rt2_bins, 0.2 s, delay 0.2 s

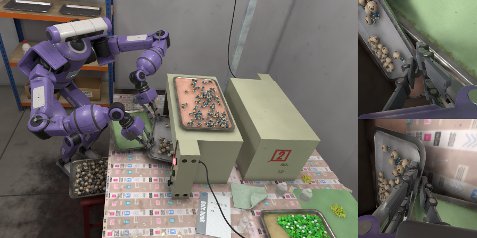R 797 -92 46, 55 35 -75, -63 -42 -66, 13. L 675 100 49, 60 3 -80, -79 -13 -60, 9. Camera 1351 -812 941, -40 68 -61, 80 59 13

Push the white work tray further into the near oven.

0 141 132 128 129 128 135 255 136 129 128 129 127 135 255
